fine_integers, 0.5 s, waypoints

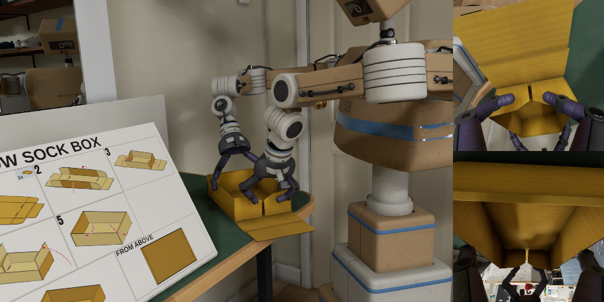R 432 -18 50, -8 56 -82, -99 -14 0, 126, tips 0 -84 139, 0 82 141. L 411 135 45, 6 -45 -89, 100 0 7, 42, tips 0 30 132, 0 -29 131. Base. Camera 660 1043 379, -17 -96 -21, -98 18 -6
43232,-1799,5015,-20163,17558,6319,12610,0,-8409,13928,0,8167,14090,41098,13497,4474,19516,19133,-3943,4208,0,3002,13197,0,-2866,13117,0,0,0

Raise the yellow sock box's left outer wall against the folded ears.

43187,-1696,4899,-20183,17519,6306,12564,0,-6474,14641,0,5139,14995,40784,16709,4475,22975,15988,-2076,3424,0,2715,13024,0,-2579,13044,1,7,4
